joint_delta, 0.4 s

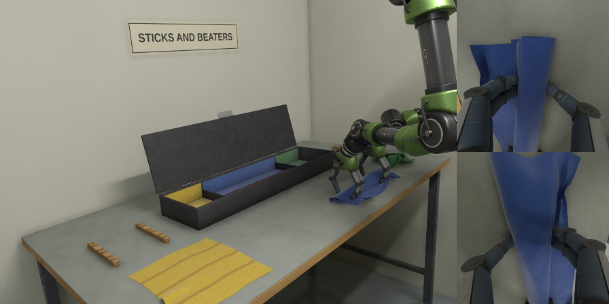R joints -34 -23 110 -26 -55 -137, 338 -95 817, 0 0 -100, -100 0 0, 56, tips 0 -37 146, 12 36 146, -12 37 147. L joints -31 -24 110 -24 -53 -140, 341 106 817, 0 0 -100, 100 0 0, 43, tips 0 30 146, 12 -30 146, -12 -31 146. Torso joints 716. Base. Camera -282 1231 1295, 72 -66 -24, -69 -72 -8

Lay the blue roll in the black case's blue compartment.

R500500500499501501483t500503500i500495500m500494500 L500499498498502502484t500499500i500505500m500505500 B500500500
